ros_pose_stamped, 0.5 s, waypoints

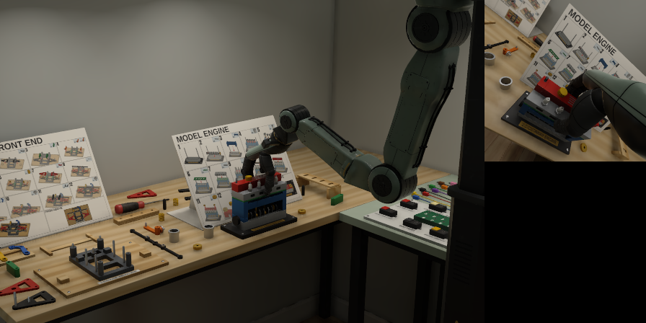R 623 70 947, 1 0 -100, 100 0 1, 50, tips 20 22 148, 31 91 150, 8 91 149, -14 48 72. Base. Camera -926 1419 1648, 74 -61 -29, -64 -77 0
pose: {position: {x: 0.6230, y: 0.0700, z: 0.9466}, orientation: {x: 0.706, y: 0.708, z: 0.005, w: 0.005}}
gripper: {position: 0.0502}
thumb: {thumb_x: 0.0197, thumb_y: 0.0219, thumb_z: 0.1484}
index: {index_x: 0.0305, index_y: 0.0911, index_z: 0.1497}
middle: {middle_x: 0.0077, middle_y: 0.0913, middle_z: 0.1494}
ring: {ring_x: -0.0135, ring_y: 0.0485, ring_z: 0.0722}
base: {forward: 0.0000, left: 0.0000, turn_left: 0.000}

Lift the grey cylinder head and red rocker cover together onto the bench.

pose: {position: {x: 0.6233, y: 0.0700, z: 0.9768}, orientation: {x: 0.707, y: 0.707, z: 0.000, w: 0.000}}
gripper: {position: 0.0363}
thumb: {thumb_x: 0.0217, thumb_y: 0.0456, thumb_z: 0.1434}
index: {index_x: 0.0294, index_y: 0.0779, index_z: 0.1476}
middle: {middle_x: 0.0072, middle_y: 0.0781, middle_z: 0.1462}
ring: {ring_x: -0.0136, ring_y: 0.0503, ring_z: 0.0675}
base: {forward: -0.0002, left: 0.0000, turn_left: -0.001}
